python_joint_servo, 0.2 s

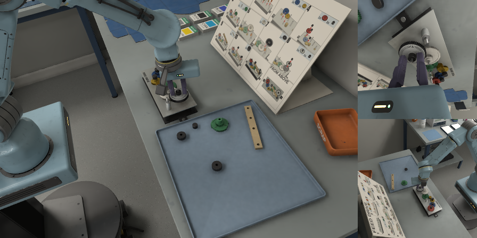R joints 26 29 21 105 -28 55 -83, 541 -91 71, 1 0 -100, -94 34 -1, 23. Torso joints 404. Base. Camera 396 -674 589, 16 67 -73, 92 -36 -12
arm.servo_j([0.458, 0.512, 0.367, 1.834, -0.492, 0.962, -1.456])
arm.gripper.move(0.023)
torso.move(0.404)
base.move(0.000, 0.000, 0.000)

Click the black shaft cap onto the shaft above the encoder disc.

arm.servo_j([0.461, 0.504, 0.369, 1.830, -0.492, 0.976, -1.463])
arm.gripper.move(0.030)
